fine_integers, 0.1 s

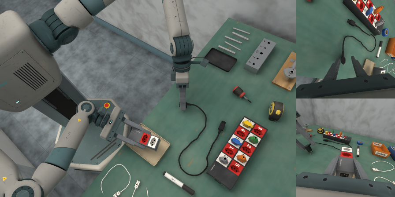R 530 222 75, 82 42 -39, 45 -89 0, 50. L 511 449 55, 35 -32 -88, 65 -59 48, 48. Camera 799 182 893, -43 18 -88, 63 76 -15
52984,22239,7549,-23586,-5648,-15640,4973,51085,44857,5548,24492,10767,2721,4753

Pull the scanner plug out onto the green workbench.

52937,22259,4989,-23583,-5647,-15654,3946,49994,46611,9068,24508,10749,2720,4753
